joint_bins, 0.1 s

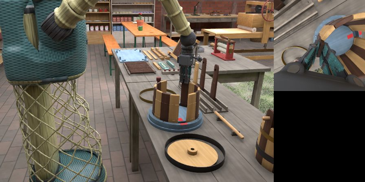R joints 133 14 8 102 -28 -34 60, 751 -262 199, 0 0 -100, -65 -76 0, 13. Torso joints 724. Base. Camera 329 -1619 666, 10 93 -36, 99 -11 1

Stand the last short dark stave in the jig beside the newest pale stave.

127 128 128 128 128 129 128 0 128 128 128 128
